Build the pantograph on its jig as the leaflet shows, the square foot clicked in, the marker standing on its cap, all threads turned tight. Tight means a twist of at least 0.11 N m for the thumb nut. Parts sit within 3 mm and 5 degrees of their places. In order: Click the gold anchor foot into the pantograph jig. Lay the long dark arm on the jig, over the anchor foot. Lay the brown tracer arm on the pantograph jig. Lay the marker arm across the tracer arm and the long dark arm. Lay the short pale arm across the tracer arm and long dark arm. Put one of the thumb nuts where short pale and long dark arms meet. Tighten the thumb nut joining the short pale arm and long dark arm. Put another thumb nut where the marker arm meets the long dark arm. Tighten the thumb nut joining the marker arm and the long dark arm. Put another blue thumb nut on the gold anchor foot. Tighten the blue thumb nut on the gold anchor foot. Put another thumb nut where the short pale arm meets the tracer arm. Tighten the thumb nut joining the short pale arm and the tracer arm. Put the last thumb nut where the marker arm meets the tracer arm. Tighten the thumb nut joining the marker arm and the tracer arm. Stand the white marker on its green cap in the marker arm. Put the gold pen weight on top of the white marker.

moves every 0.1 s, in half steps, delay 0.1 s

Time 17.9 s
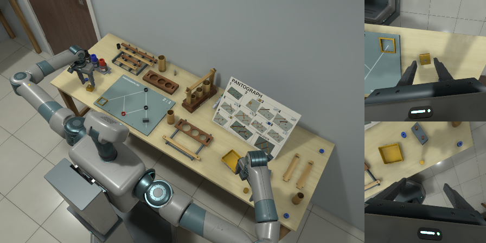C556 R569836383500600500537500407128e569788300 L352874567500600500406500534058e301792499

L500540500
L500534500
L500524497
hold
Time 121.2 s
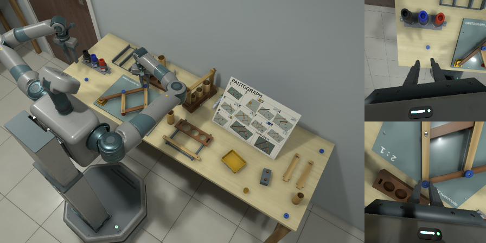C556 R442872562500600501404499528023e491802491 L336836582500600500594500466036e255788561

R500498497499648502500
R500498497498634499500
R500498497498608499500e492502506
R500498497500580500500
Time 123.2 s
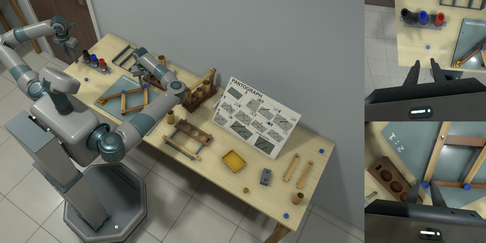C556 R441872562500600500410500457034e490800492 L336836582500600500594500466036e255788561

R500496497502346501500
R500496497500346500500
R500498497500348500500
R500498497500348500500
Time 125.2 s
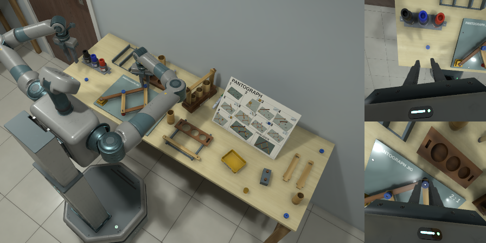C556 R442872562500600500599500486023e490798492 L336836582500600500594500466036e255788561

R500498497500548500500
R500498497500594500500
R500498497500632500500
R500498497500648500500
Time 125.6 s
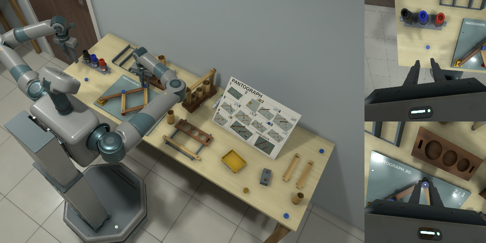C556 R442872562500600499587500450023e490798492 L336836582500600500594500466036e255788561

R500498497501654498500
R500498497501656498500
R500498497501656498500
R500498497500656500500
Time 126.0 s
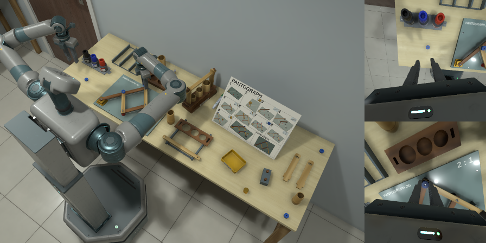C556 R441872562500600500521500402023e490799492 L336836582500600500594500466036e255788561

R500498497500656500500
R501500498500658500500
R501498498500658500500
R501498498500658500500
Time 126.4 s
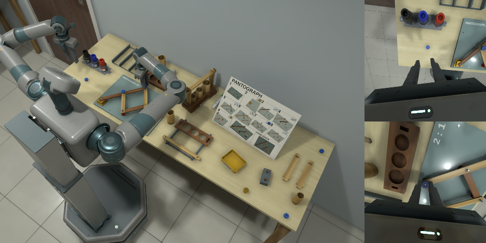C556 R441872562500600500440499420023e490800492 L336836582500600500594500466036e255788561

R500498497500656500500
R500498497500656500500
R500498497500656500500
R500498497500658500500
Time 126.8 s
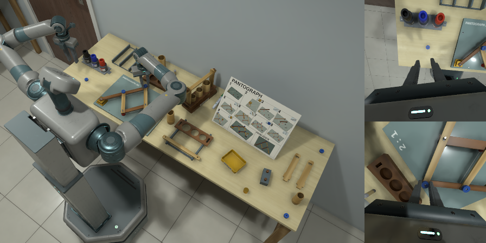C556 R441872562499600500400499492023e490802492 L336836582500600500594500466036e255788561

R500498497500658500500
R500498497500658500500
R500498497500656500500e497502503
R500498497500652500500
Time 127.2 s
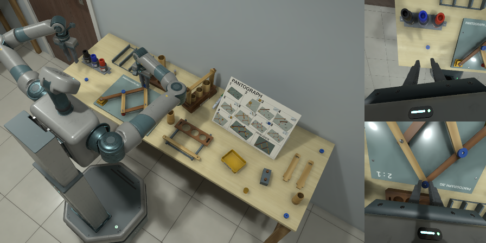C556 R441872562500600501429500570023e490803491 L336836582500600500594500466036e255788561

R500498497500644500500
R500498497500630500500
R500498497500616500500
R501498496500596500500
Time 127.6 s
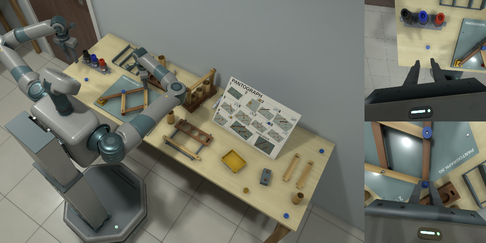C556 R441872562500600500495500600023e490803492 L336836582500600500594500466036e256789561

R501498496500578500500
R501498498500558500500
R501498498500540500500
R501498498500524500500
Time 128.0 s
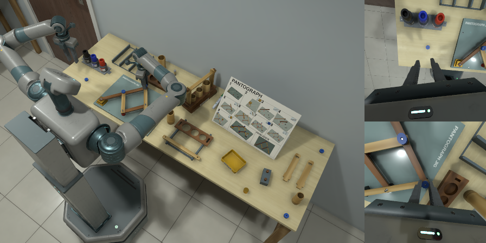C556 R442872562501600500531500595023e490804492 L336836582500600500594500466036e256789561

hold
hold
hold
hold
R500498497
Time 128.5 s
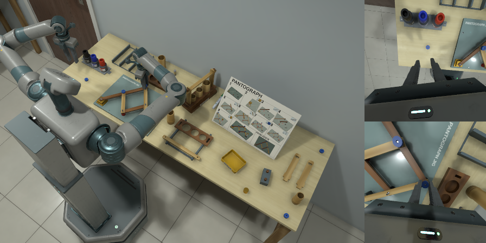C556 R442872562501600500535500594023e490804492 L336836582500600500594500466036e256789561

R500498497500502500513 L500502497502494501508
L503516500502468501500e500496500
R502492494 L507536501500436500500
R507466485500500500500 L510556504501402498500
R519442466500498500500 L513572503500378500500
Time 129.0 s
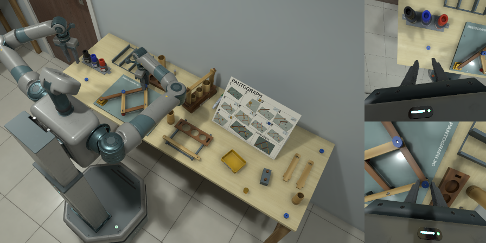C556 R442872562501600500536500593036e491803491 L336840582500600500599500485044e256789561

R542432430502494501500 L515578505501364498500
R563440393500490500500 L516580506500356500500
R582450365500488500500 L516580506501354498500
R589458352499488502500 L516580506500354500500
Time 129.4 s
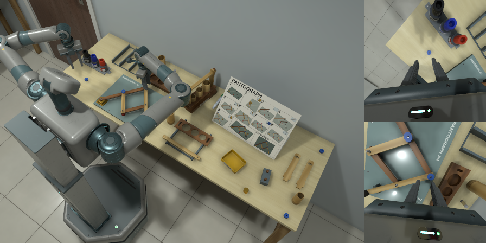C556 R448862551501600501533499594036e502798481 L338852583500600500584500554044e257791562

R590462348499488502500 L515582507501356498500
R590462348499486502500e564492407 L515582507500356500500e518508516
R588464346497486500500e582488357 L515582507501356498500e514504515
R588464346497486500500 L515580507500362500500e524506518
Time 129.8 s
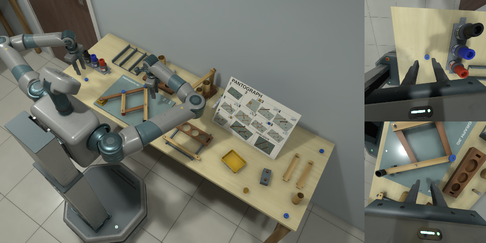C556 R462856528501600501526499597036e517797460 L341866585500600500521500598044e259793564

R591462346499488502500 L512572505500386500500e521508516
R589464345499488502500 L509564502500416500500e518514513
R590464348499488502500 L504542501501452498500
R590464348497486500500 L503522500503476500500
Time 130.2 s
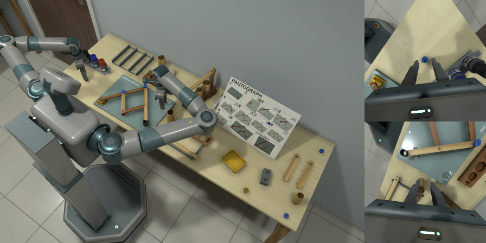C556 R476851504500600501520499598036e528793433 L343877586500600500461500592044e261795566

R590464348497488500500
R591462346497488500500
R591464346 L500496500500500500500
R590464348498494499500 L498496499
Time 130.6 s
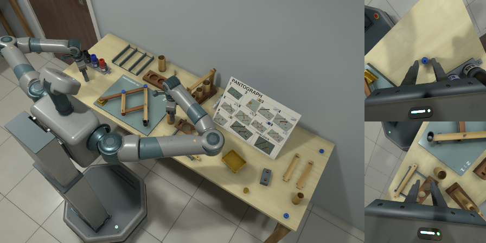C556 R490845481500600501513499599036e530792403 L343879586500600501455499589044e261795567

R588464349498496499500
R587464351
R587464351
R585466356
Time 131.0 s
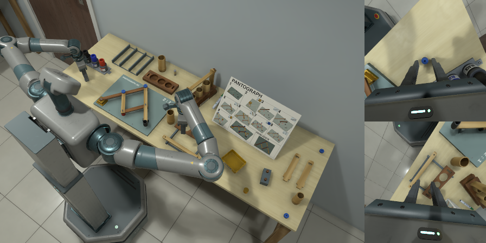C556 R504840457500600501511499599036e524791373 L343879586500600500455500590044e261795566

R571478379
R551488407
R530498444
L500500500
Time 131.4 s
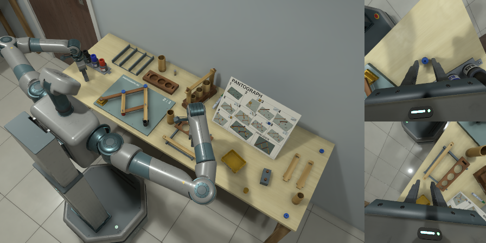C556 R515836439500600501511500599036e516791356 L343879586500600500455500590044e261795567

hold
hold
R500498497500500500500
hold
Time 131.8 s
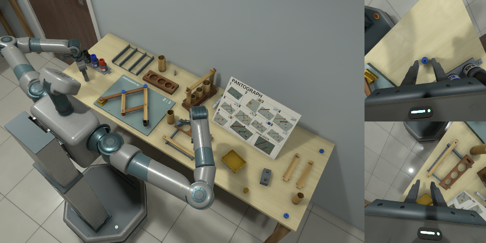C556 R516837437500600500511500599036e516791354 L343879586500600500455500590044e262795567

R498498499
hold
hold
hold
R497498500
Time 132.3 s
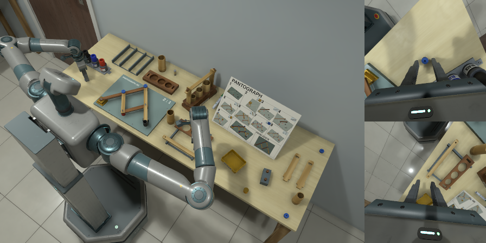C556 R516836437500600500511500599036e516791354 L343879586500600500455500590044e262795567

hold
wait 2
R500500500 L498500499
L497510497500502500500
L495520496500504500500
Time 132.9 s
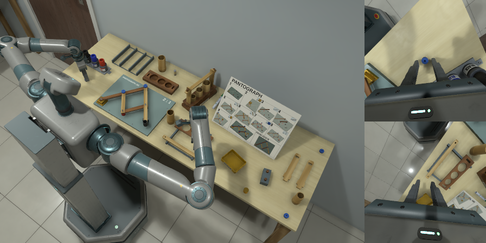C556 R516836437500600500511500599036e516791355 L343879586500600500455500590044e262795567

R498498499 L495524496
L497520497
L497512497
hold
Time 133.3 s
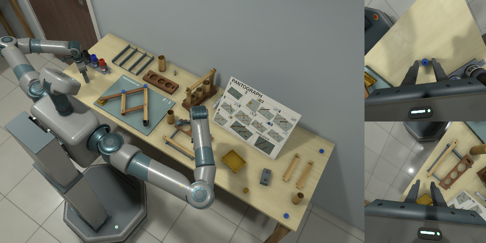C556 R516836437500600500511500599036e516791355 L342883586500600500457500590044e262796567

hold
hold
L498498499500500500468
hold
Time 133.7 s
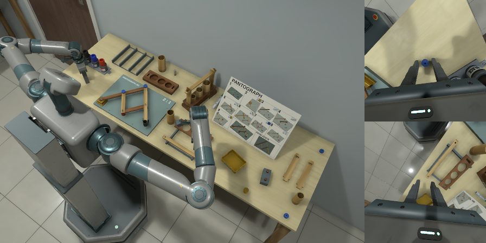C556 R516836437500600500511500599036e516791355 L342883586500600500457500590042e262796567

hold
hold
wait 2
L503470503500496500500
L506440511500488500500
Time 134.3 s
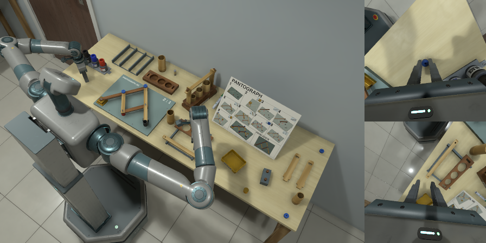C556 R516836437500600500511500599036e516791355 L342883586500600500457500590023e262796567

L512406529500466500500
L516386546500442500500
L514376563500420500500
L508374570500404500500
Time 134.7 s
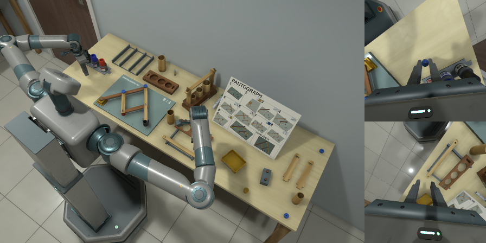C556 R516836437500600500511500599036e516791355 L345867592500600500436500576023e263793568

L491388574500390500500e515472510
L474404573500382500500e507472504
L455430567500380500500
L443454559500382500500
